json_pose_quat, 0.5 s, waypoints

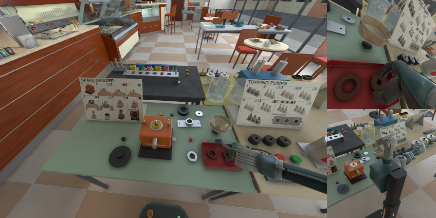R 402 -330 28, 0 0 -100, 83 -56 -1, 48, tips 16 14 124, 24 78 125, 6 76 125, -10 43 56, -22 41 51. Base. Head 6 46. Camera 132 3 636, 69 7 -72, 10 -99 0
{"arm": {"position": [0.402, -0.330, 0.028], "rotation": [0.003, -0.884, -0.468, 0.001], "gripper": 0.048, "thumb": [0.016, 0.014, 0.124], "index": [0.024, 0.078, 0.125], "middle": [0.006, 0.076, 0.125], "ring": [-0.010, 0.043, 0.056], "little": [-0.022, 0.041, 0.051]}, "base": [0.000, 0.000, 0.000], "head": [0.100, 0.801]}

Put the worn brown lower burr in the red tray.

{"arm": {"position": [0.402, -0.329, 0.017], "gripper": 0.033, "thumb": [0.018, 0.037, 0.120], "index": [0.023, 0.065, 0.123], "middle": [0.006, 0.066, 0.122], "little": [-0.021, 0.041, 0.051]}}
